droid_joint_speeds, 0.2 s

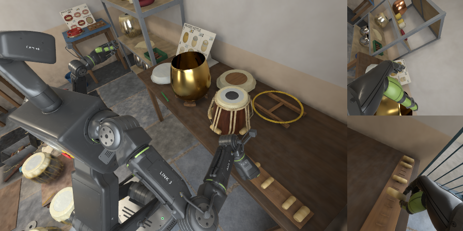R joints -42 56 28 105 29 -86 134, 236 -620 63, 29 -5 -95, -57 -81 -13, 5, tips 15 34 124, 15 64 125, 7 44 67, -9 40 59, -21 40 54. L joints 29 28 -8 140 18 -71 125, 491 159 491, 65 -75 11, -76 -63 17, 96, tips 15 12 123, 21 -106 124, 4 -106 125, -13 -107 122, -28 -104 102. Torso joints 422. Base. Camera -114 -544 821, 54 40 -74, 41 -89 -17

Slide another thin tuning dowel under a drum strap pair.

[0.05, -0.46, 0.37, 0.49, 0.36, -0.05, 0.23, 1.00, 0.000, 0.000, 0.000, 0.000, 0.000, 0.000, 0.000, 0.000, -0.007, 0.000, 0.004, -0.007, -0.001, 0.004, -0.005, 0.02, 0.00, 0.00, 0.00, 0.00, -0.02, 0.00, 0.00, 0.000, 0.000, 0.000, 0.000, 0.000, 0.000, 0.000, 0.000, 0.000, 0.000, 0.000, 0.000, 0.000, 0.000, 0.000, -0.003, 0.000, 0.000, 0.00]
